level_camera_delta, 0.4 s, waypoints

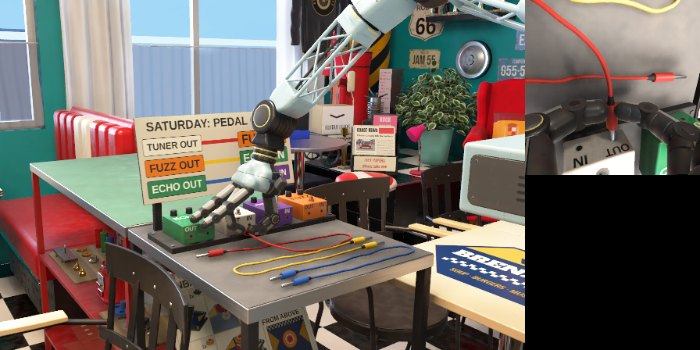R -39 402 1243, -24 95 -19, -83 -30 -47, 5, tips 0 -17 157, 30 123 159, 0 12 159, -30 123 159. Camera 436, 0 21 98, 100 -1 0

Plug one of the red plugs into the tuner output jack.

R489499517500501501495t500512493i500503497m500480488r500503497
